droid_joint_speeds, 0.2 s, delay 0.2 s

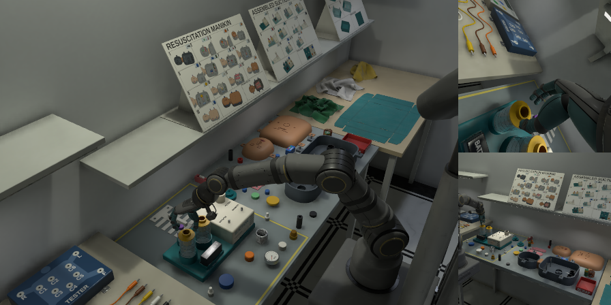R joints -42 30 -24 87 24 28 -18, 566 233 158, 2 -2 -100, 91 42 1, 40, tips 12 13 105, 20 66 105, 6 66 106. Torso joints 515. Base. Camera -68 885 1018, 49 -68 -55, -81 -58 0

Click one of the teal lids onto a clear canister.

[0.55, -0.15, 0.11, 0.17, 0.20, 0.00, -0.44, 0.41, 0.000, 0.000, 0.000, 0.000, 0.000, 0.000, 0.000, 0.000, 0.000, 0.000, 0.000, 0.000, 0.00]
